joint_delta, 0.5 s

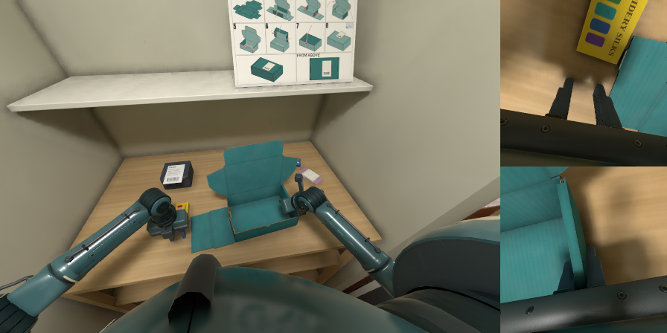R joints 0 28 -16 108 17 -69 22, 457 -261 24, 52 2 -86, 4 -100 -1, 9. L joints 36 32 -57 94 47 -91 50, 428 170 21, 0 1 -100, 4 -100 -1, 30. Torso joints 475. Base. Head -14 43. Camera 107 -18 608, 71 -17 -68, -24 -97 0

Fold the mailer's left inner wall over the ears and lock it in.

R498496497475498527495499 L497485493473489517492500 T499 B500500500
